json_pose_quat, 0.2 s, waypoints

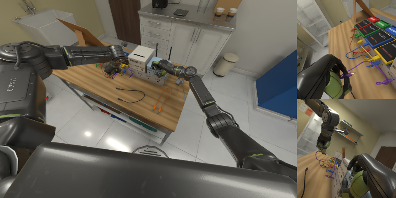R 599 36 157, 19 70 -69, 36 60 71, 18, tips 17 24 106, 17 70 108, 6 44 74, -10 40 66, -22 39 60. L 582 285 131, 20 -11 -97, -23 -97 7, 0, tips 18 -36 105, 19 -54 108, 6 -45 63, -10 -43 56, -22 -42 51. Base. Head 7 57. Camera 95 10 603, 54 7 -84, 12 -99 0
{"right": {"position": [0.599, 0.036, 0.157], "rotation": [0.013, 0.209, 0.896, 0.392], "gripper": 0.018, "thumb": [0.017, 0.024, 0.106], "index": [0.017, 0.070, 0.108], "middle": [0.006, 0.044, 0.074], "ring": [-0.010, 0.040, 0.066], "little": [-0.022, 0.039, 0.060]}, "left": {"position": [0.582, 0.285, 0.131], "rotation": [0.046, 0.987, -0.110, 0.104], "gripper": 0.000, "thumb": [0.018, -0.036, 0.105], "index": [0.019, -0.054, 0.108], "middle": [0.006, -0.045, 0.063], "ring": [-0.010, -0.043, 0.056], "little": [-0.022, -0.042, 0.051]}, "base": [0.000, 0.000, 0.000], "head": [0.122, 0.991]}

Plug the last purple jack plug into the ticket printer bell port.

{"right": {"middle": [0.006, 0.044, 0.073], "little": [-0.021, 0.039, 0.059]}, "left": {"position": [0.580, 0.271, 0.110], "rotation": [0.050, 0.989, -0.089, 0.106], "thumb": [0.022, -0.055, 0.095], "index": [0.024, -0.034, 0.093], "ring": [-0.010, -0.042, 0.056], "little": [-0.021, -0.041, 0.051]}}
